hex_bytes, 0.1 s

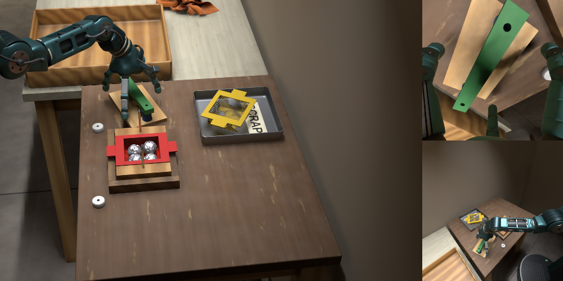R -203 1012 1395, 0 100 0, -89 0 -46, 148, tips 0 -84 152, 73 42 152, -73 42 153. Base. Camera 1061, 1 64 77, 100 -2 0

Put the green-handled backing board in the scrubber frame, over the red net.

8017FE868800800800000800800800800800800800800800800800800
